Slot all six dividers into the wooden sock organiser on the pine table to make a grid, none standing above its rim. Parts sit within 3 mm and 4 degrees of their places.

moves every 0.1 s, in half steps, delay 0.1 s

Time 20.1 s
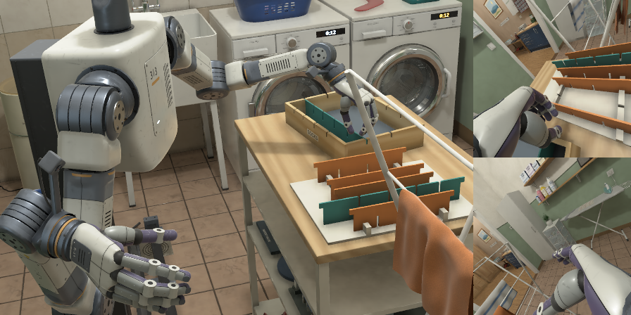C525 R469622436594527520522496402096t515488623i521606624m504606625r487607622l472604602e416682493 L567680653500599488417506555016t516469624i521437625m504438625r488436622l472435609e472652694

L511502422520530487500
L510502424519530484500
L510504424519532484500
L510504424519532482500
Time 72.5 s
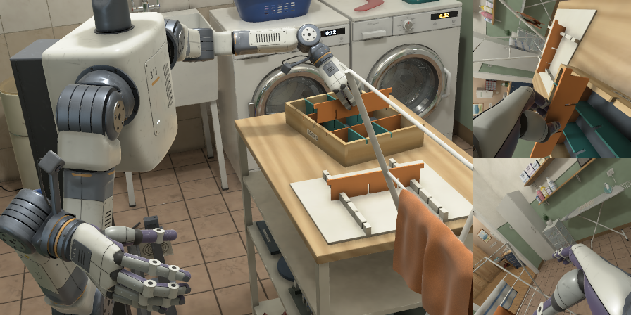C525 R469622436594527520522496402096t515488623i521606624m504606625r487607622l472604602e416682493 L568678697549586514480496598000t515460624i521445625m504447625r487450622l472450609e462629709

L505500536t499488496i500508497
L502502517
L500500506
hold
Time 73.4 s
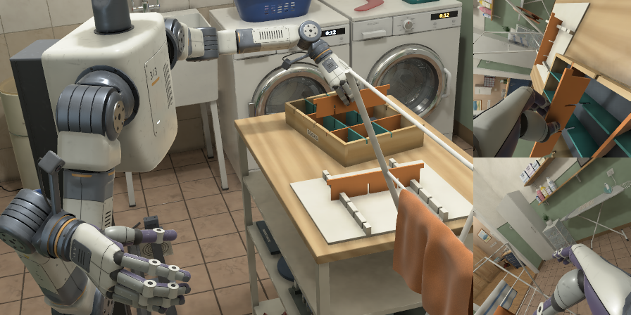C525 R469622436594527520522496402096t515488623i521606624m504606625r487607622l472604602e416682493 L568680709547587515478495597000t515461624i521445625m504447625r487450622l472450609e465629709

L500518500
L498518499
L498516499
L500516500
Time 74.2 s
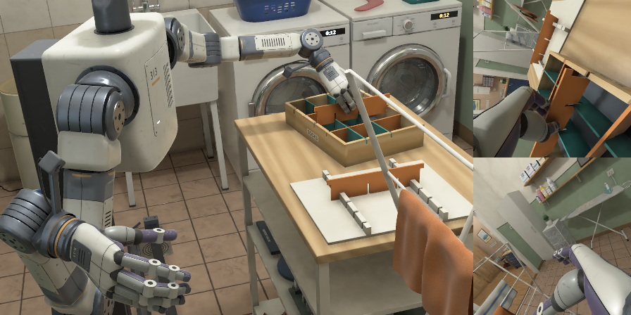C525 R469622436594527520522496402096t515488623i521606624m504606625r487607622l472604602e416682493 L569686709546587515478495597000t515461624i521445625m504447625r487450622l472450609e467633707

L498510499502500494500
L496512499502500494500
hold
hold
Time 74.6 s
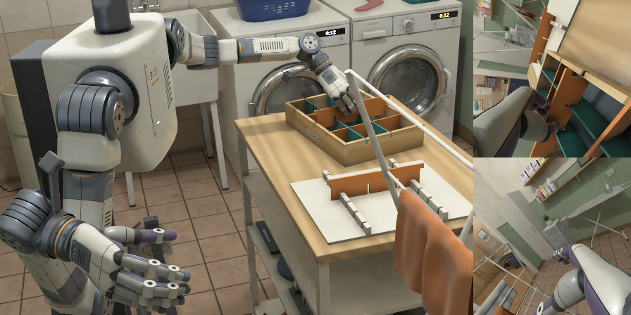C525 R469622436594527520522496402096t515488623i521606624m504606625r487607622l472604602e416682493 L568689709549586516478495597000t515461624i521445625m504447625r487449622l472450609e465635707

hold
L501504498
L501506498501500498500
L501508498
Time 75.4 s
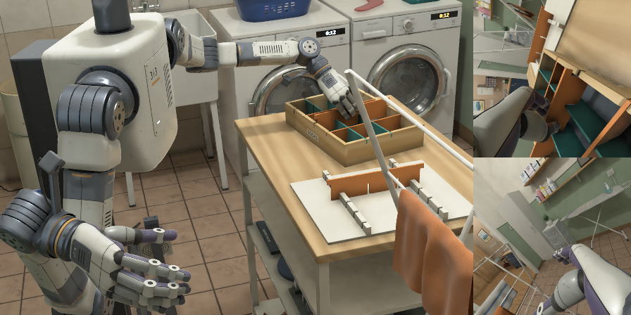C525 R469622436594527520522496402096t515488623i521606624m504606625r487607622l472604602e416682493 L569691708550585516478495597000t515461624i521445625m504447625r487449622l472450609e465636706

L500516500
L500518500
L500518500
L500518500
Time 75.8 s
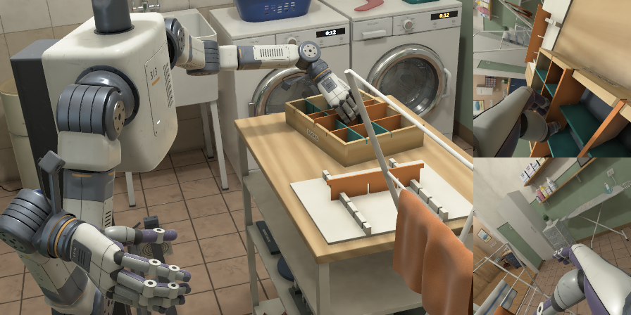C525 R469622436594527520522496402096t515488623i521606624m504606625r487607622l472604602e416682493 L569694708550585516478495597000t515461624i521445625m504447625r487449622l472450609e465638705

L500518500
L500514500
L500510500
hold
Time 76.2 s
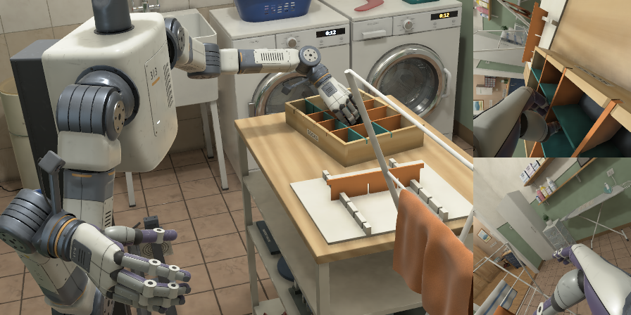C525 R469622436594527520522496402096t515488623i521606624m504606625r487607622l472604602e416682493 L569698709550585516478495597000t515461624i521445625m504447625r487450622l472450609e466640704

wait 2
Lt499491497i500506498
L500500500t500497499i500502499m500501499r500501500
Lt500501500i500499500m500499500r500499500l500499500
L500500500t500503500i500497500m500497500r500496500l500496500
Lt500505500i500495500m500495500r500497499l500495500
Lt500508500i500492500m500491500r500487500l500486500
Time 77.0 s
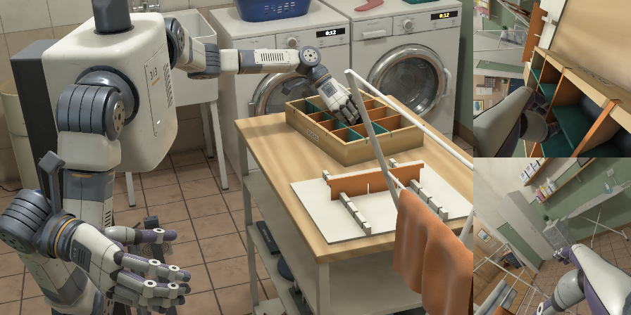C525 R469622436594527520522496402096t515488623i521606624m504606625r487607622l472604602e416682493 L568698708550585516478495597003t515463625i521444625m503446625r487448622l472448609e466640704

Lt500505500i500495500r500490500l500489500
hold
Ll500497500
L500494500
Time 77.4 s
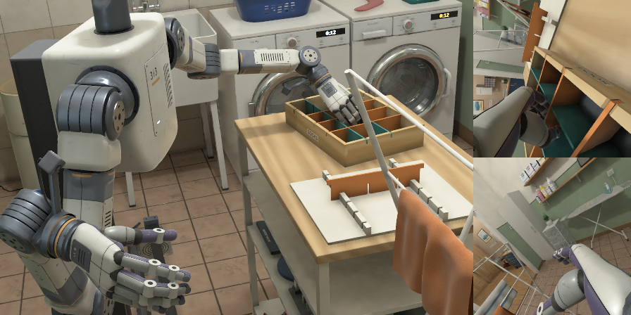C525 R469622436594527520522496402096t515488623i521606624m504606625r487607622l472604602e416682493 L568698708550585516478495597016t515469625i521437625m503438625r487438622l472436609e466640704

L500486500
L500470500
L500452500e493468517
L501438498
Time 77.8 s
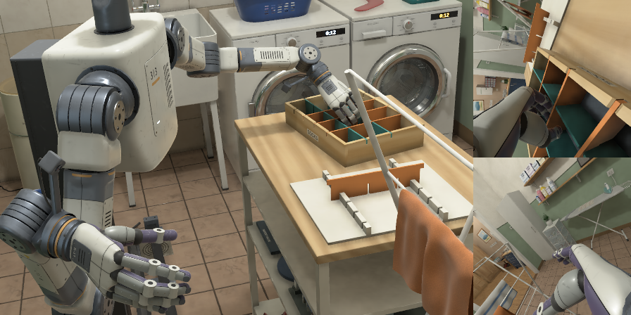C525 R469622436594527520522496402096t515488623i521606624m504606625r487607622l472604602e416682493 L569695708550585516478495597017t515469624i521437625m503437625r487437622l472434609e465639705

L500436494
L501448480499500502500
L503468459498500506500
L506484433495502509500
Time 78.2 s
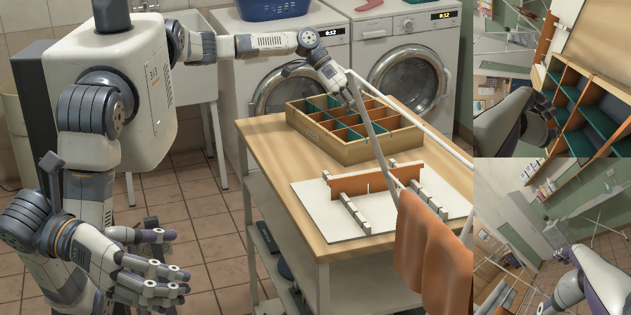C525 R469622436594527520522496402096t515488623i521606624m504606625r487607622l472604602e416682493 L569682707550585516477495597017t515469624i521437625m503437625r487437622l472434609e463631708

L507496411495504511500
L509500397495504511500e522502494
L509502391495504511500e527508491
L509502389495504511500e533518484
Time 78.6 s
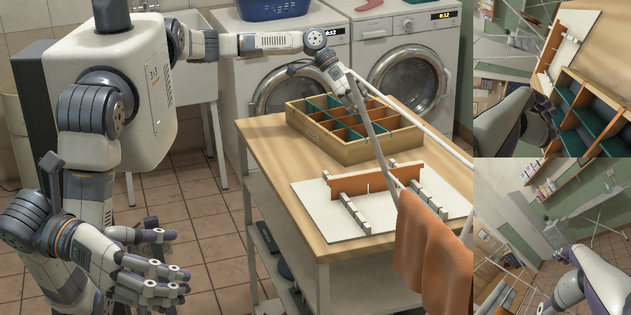C525 R469622436594527520522496402096t515488623i521606624m504606625r487607622l472604602e416682493 L569681692545589513479496598017t515469624i521437625m503437625r487437622l472434609e466630708

L507504390494504513500
L509502391494504513500
L509502391494504513500
L509502389495506511500
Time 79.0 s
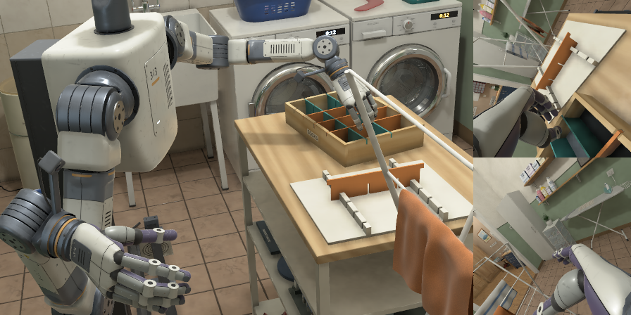C525 R469622436594527520522496402096t515488623i521606624m504606625r487607622l472604602e416682493 L571681666536593509483498598017t515469624i521437625m503437625r487437622l472434609e474635704

L507502390495506511500
L507502388494504513500
L508502392494504513500
L508504392494504513500
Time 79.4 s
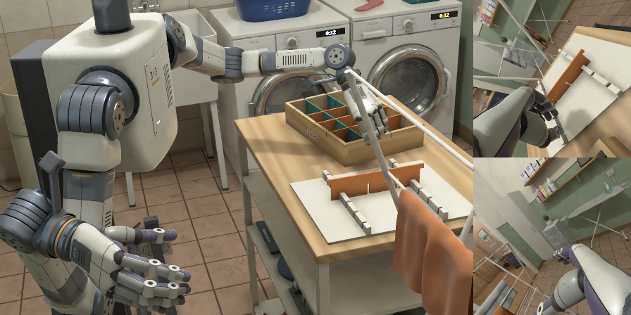C525 R469622436594527520522496402096t515488623i521606624m504606625r487607622l472604602e416682493 L572682643528596504486499599017t515469624i521437625m503437625r487437622l472434609e484643695

L508506401497504512500
L506508415497502510500
L505512441498502506500
L503514468499502504500
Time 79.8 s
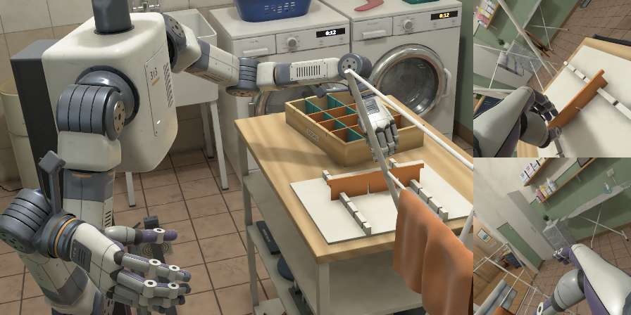C525 R469622436594527520522496402096t515488623i521606624m504606625r487607622l472604602e416682493 L574683624520598502489501599017t515469624i521437625m503437625r487437622l472434609e494648684

L502512486
L499508496
hold
hold
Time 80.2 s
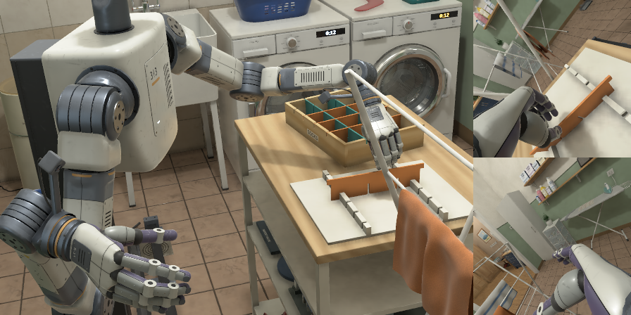C525 R469622436594527520522496402096t515488623i521606624m504606625r487607622l472604602e416682493 L574686618517598501489501599017t515469624i521437625m503437625r487437622l472434609e496650680

hold
L499510502
L499520502
L500532500
L501540498t500494500i500505500m501505500r500505500l500506500
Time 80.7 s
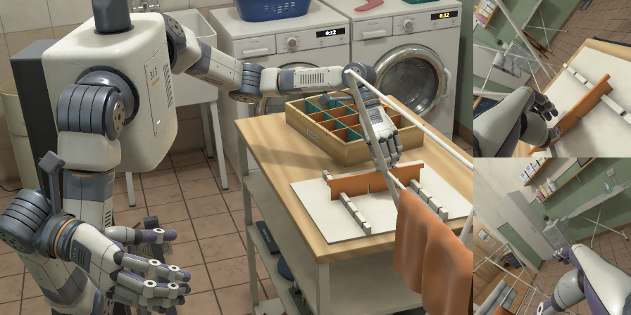C525 R469622436594527520522496402096t515488623i521606624m504606625r487607622l472604602e416682493 L574688618518598501489501599017t515469624i521437625m503437625r487437622l472434609e496650680

L501538498
L500528500t500494500i500505500m500505500r500505500l501506500
L500514500t500495500i500505500m500505500r500505500l501506500
Lt500495500i500505500m500505500r500505500l500506500
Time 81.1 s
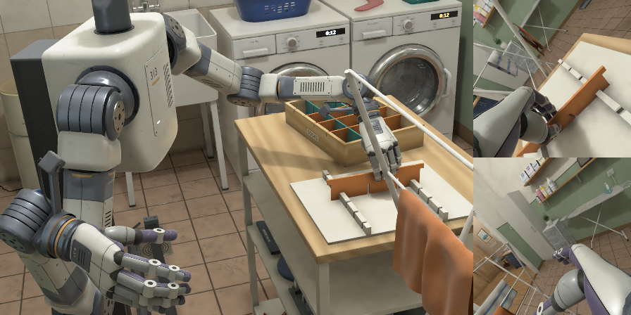C525 R469622436594527520522496402096t515488623i521606624m504606625r487607622l472604602e416682493 L574695618517598501489501599006t515464625i521442625m504442625r487442622l472440609e495653679

Lt500495500i500506500m500506500r500506500l500505500
Lt500497499i499502499m500501499r500505500l500504500
Lt501492497i499504498
Lt502487494i499506497m500501498
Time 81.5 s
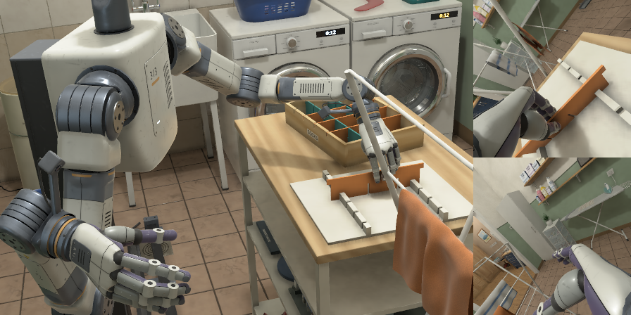C525 R469622436594527520522496402096t515488623i521606624m504606625r487607622l472604602e416682493 L574695618518598501489501599001t515462625i521445626m504447626r487448622l472447610e495653679

Lt502486495m500502499r501503499
L500498500i500508497m500503499l500501500
L500496500t501487496r501504498
L500492500
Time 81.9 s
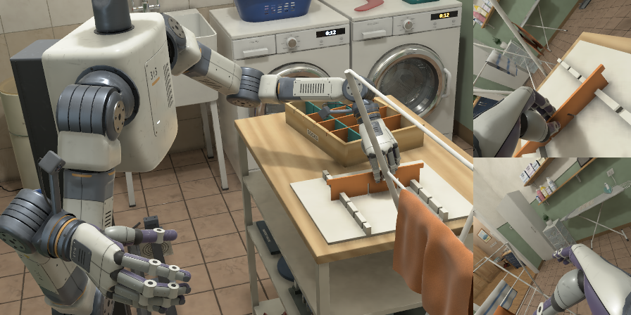C525 R469622436594527520522496402096t515488623i521606624m504606625r487607622l472604602e416682493 L574696618518598501489501599000t515460624i521445626m504446625r487449622l472448610e494653679

L500486500t501487495
L500478500
L500460500
L502444501
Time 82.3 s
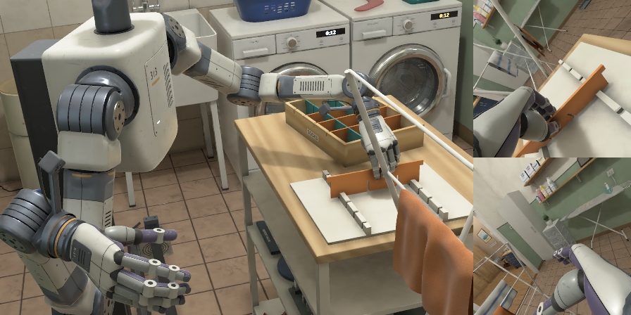C525 R469622436594527520522496402096t515488623i521606624m504606625r487607622l472604602e416682493 L574693618518598501490501599000t515460624i522445626m504446625r487449622l472449610e495652679

L500434500
L500438500
L501450498
L500470500
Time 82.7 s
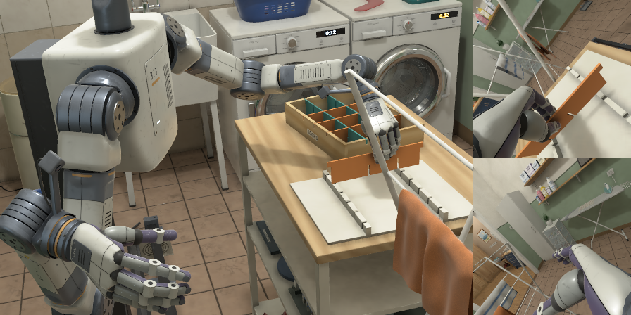C525 R469622436594527520522496402096t515488623i521606624m504606625r487607622l472604602e416682493 L574680618518598501489501599000t515460624i522445626m504447625r487450622l472449610e497648681

L500486500
hold
hold
L498494506500496500500
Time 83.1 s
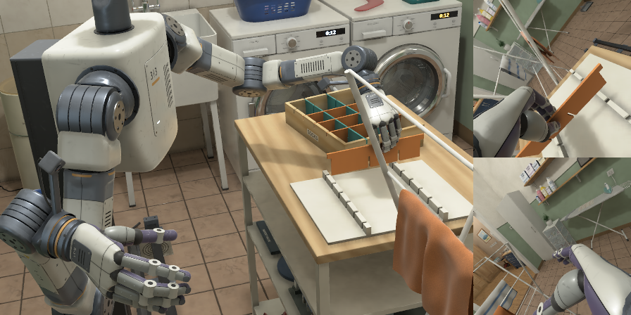C525 R469622436594527520522496402096t515488623i521606624m504606625r487607622l472604602e416682493 L574676618518598501489501599000t515460624i522445626m504447625r487450622l472449610e498647681

L498488514500488500500
L497490526500478500500
L494496536500472500500
L494500546500466500500
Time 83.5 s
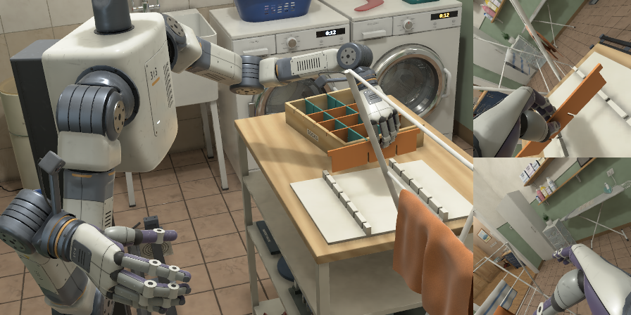C525 R469622436594527520522496402096t515488623i521606624m504606625r487607622l472604602e416682493 L573675621517598503478501598000t515460624i522445626m504447625r487450622l472449610e496646684

L493500550500462500500
L494502552500460500500
L494500552500460500500
L494500552500460500500
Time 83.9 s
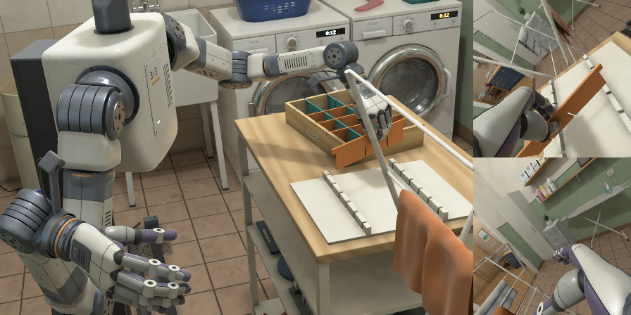C525 R469622436594527520522496402096t515488623i521606624m504606625r487607622l472604602e416682493 L572675632516598507453501588000t515460624i522445626m504447625r487450622l472449610e488644691

L493500550500460500500
L492502552500458500500t499487495m500501500r500502499
L495502550500460500500
L495500550500460500500
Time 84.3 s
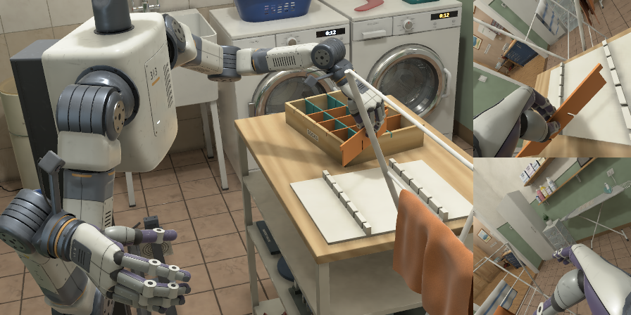C525 R469622436594527520522496402096t515488623i521606624m504606625r487607622l472604602e416682493 L571675643513598511429501570000t515460624i522445626m504446625r487450622l472449610e481641698

L494500552502460501500
L494500552502460501500
L494500552500460500500
L494502552500460500500
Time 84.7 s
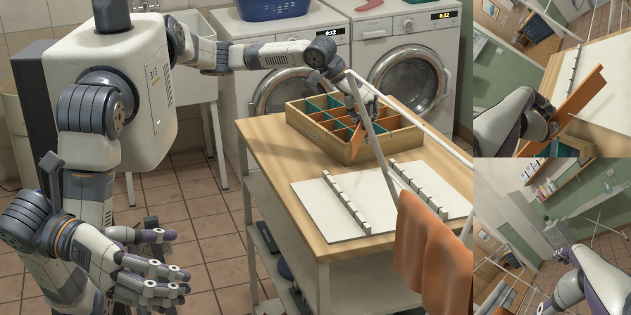C525 R469622436594527520522496402096t515488623i521606624m504606625r487607622l472604602e416682493 L569675654509598515412501547000t515460624i522445626m504446625r487449622l472449610e476638702

L494500552500460500500e484484512
L495500550500460500500
L495502550501460502500
L494502552501460502500
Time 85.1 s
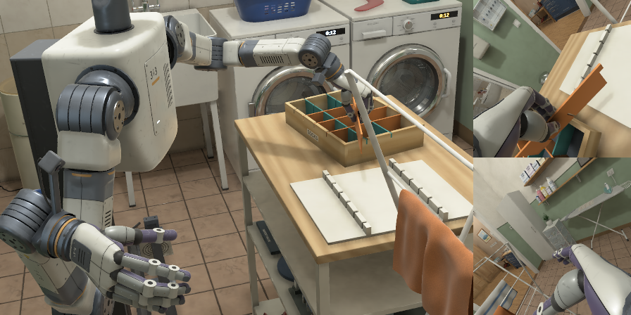C525 R469622436594527520522496402096t515488623i521606624m504606625r487607622l472604602e416682493 L568675665504599516402501519000t515460624i522445626m504446625r487449622l472449610e472635704

L494500552500460500500
L492500552500460500500
L492500552500460500500
L494500552500460500500
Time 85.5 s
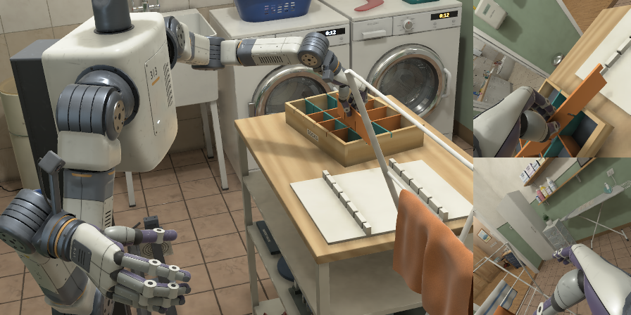C525 R469622436594527520522496402096t515488623i521606624m504606625r487607622l472604602e416682493 L566675676499599516401501490000t515460624i522445626m504446625r487449622l472449610e470635705

L495500550502460501500
L495500550502460501500
L496500553500460500500
L494500552500460500500
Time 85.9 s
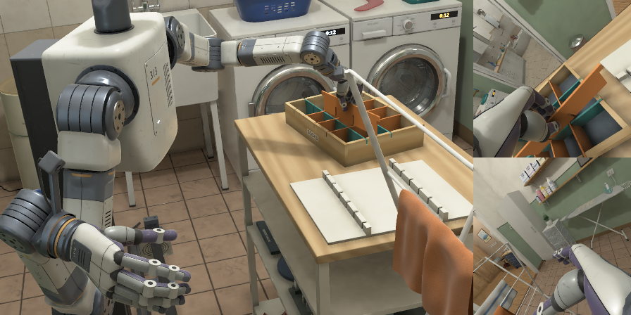C525 R469622436594527520522496402096t515488623i521606624m504606625r487607622l472604602e416682493 L565675687494599516408501462000t515460624i522445626m504446625r487449622l472449610e469636705

L494502554499460502500
L494502552499462502500
L494500552500460500500
L494500552502460501500
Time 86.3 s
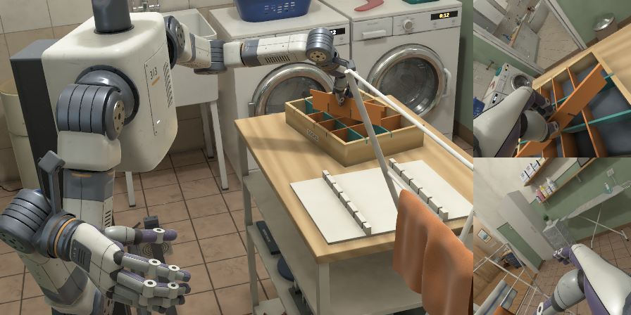C525 R469622436594527520522496402096t515488623i521606624m504606625r487607622l472604602e416682493 L564676697490599513420500440000t515460624i522445626m504446625r487449622l472449610e471637704

L494500554502460501500
L494500552500460500500
L494502552500460500500
L494500552500460500500
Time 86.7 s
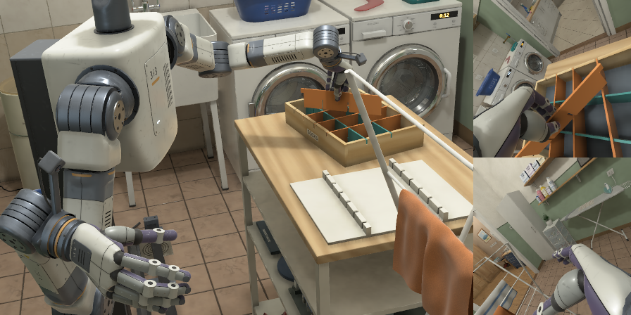C525 R469622436594527520522496402096t515488623i521606624m504606625r487607622l472604602e416682493 L562676709487599509444500417000t515460624i522445626m504446625r487449622l472449610e473639702

L492500554500460500500
L492500554502460501500
L494502552502460501500
L494500552500460500500
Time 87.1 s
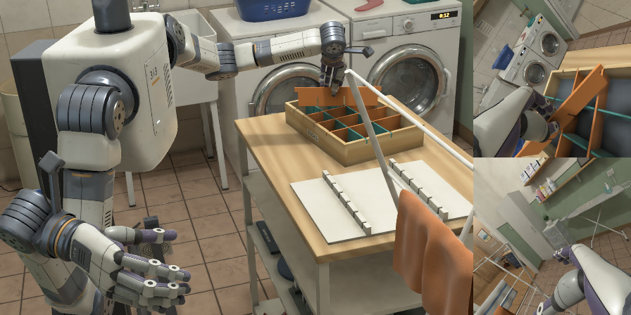C525 R469622436594527520522496402096t515488623i521606624m504606625r487607622l472604602e416682493 L561676720485599505471500404000t515460624i522445626m504446625r487449622l472449610e477640700

L494500552500460500500
L494500552500460500500
L494500552500462500500
L492500552500462500500
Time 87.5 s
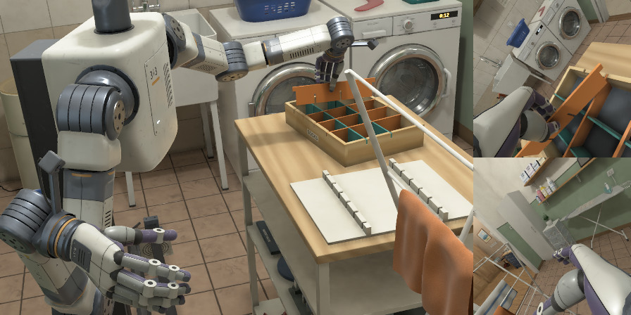C525 R469622436594527520522496402096t515488623i521606624m504606625r487607622l472604602e416682493 L560676730484599500496499400000t515460624i522445626m504446625r487449622l472449610e484640697

L494500544502466501500
L496500532502476501500
L497500520502486501500
L497500510500494500500t499488496i499509497r501503499
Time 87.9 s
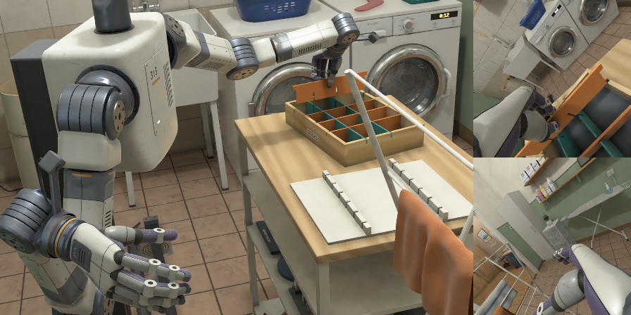C525 R469622436594527520522496402096t515488623i521606624m504606625r487607622l472604602e416682493 L559676739484599496521499402000t515460624i522445626m504446625r487449622l472449610e491637694

L499500502500498500500
hold
hold
L504506499501500504500
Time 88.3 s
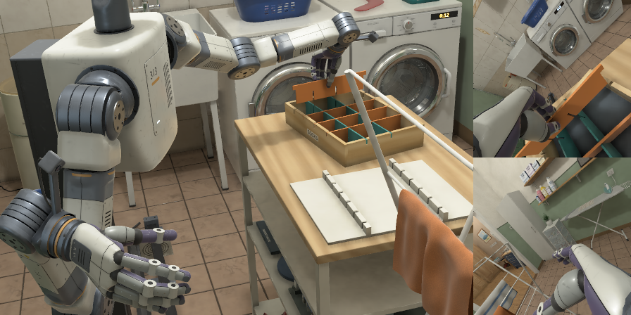C525 R469622436594527520522496402096t515488623i521606624m504606625r487607622l472604602e416682493 L558676740484599496522499403000t515461624i522445626m504447625r487450622l472449610e492637694

L506514500502498509500
L505518497
L502516499
L500516500
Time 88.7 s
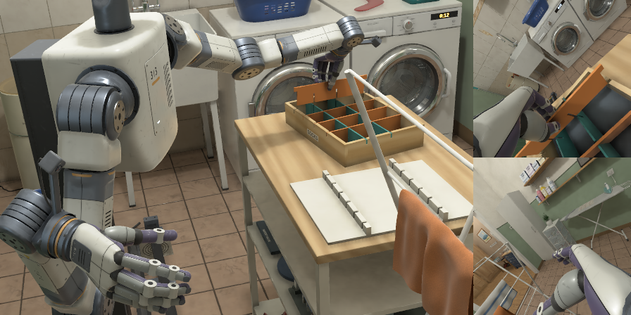C525 R469622436594527520522496402096t515488623i521606624m504606625r487607622l472604602e416682493 L559679740480598496523501403000t515461624i522445626m504447625r487450622l472449610e495637691

L498516501
L500518500
L500516500
L502512501
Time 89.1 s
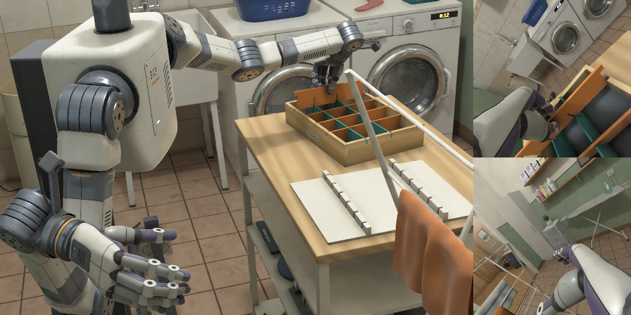C525 R469622436594527520522496402096t515488623i521606624m504606625r487607622l472604602e416682493 L559683740481598496523501403000t515461624i522445626m504447625r487450622l472449610e495638691

L502510501
L502510501501500498500
L500510500501500496500
L498512499502500494500
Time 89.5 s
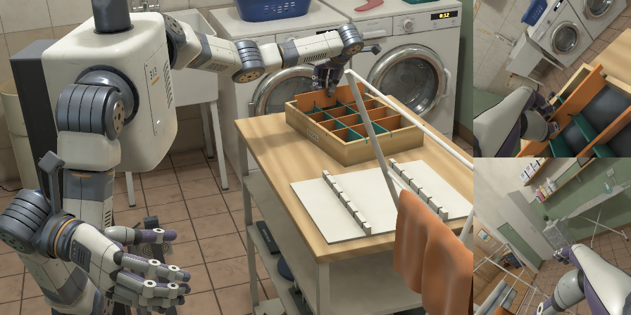C525 R469622436594527520522496402096t515488623i521606624m504606625r487607622l472604602e416682493 L559684740481598496523501403000t515461624i522445626m504446625r487450622l472449610e495638690

L498510499
L498508499501500496500
hold
hold
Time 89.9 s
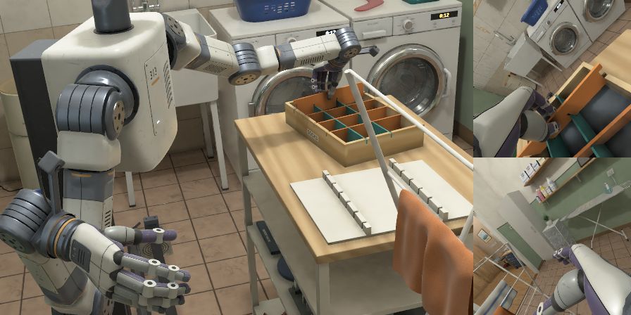C525 R469622436594527520522496402096t515488623i521606624m504606625r487607622l472604602e416682493 L559686740484599497523501403000t514461624i522446626m504446625r487450622l472449610e493640691

hold
L503504503497500505500
L503510503496500507500
L504510501497500505500
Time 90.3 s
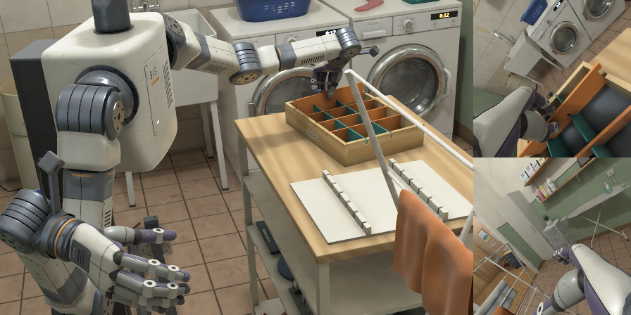C525 R469622436594527520522496402096t515488623i521606624m504606625r487607622l472604602e416682493 L559687740482598496524500403000t514461624i522446626m504446625r487450622l472449610e493640691

L504510501t502487495
L502510501
L502512501
L502516501
